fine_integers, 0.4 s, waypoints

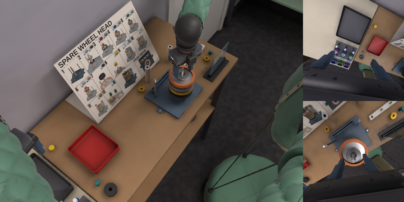R 522 10 1046, -1 0 -100, -48 -87 0, 56. L 708 594 1186, 0 0 -100, 0 -100 0, 110. Camera 298 659 1903, 26 -47 -84, -88 -47 -1
52158,995,104636,-30405,7863,97,5573,70832,59361,118580,31401,-8,-26,11000

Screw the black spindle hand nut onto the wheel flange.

49313,5439,106995,-31298,2902,107,5573,70799,59428,118566,31407,-7,-23,11000
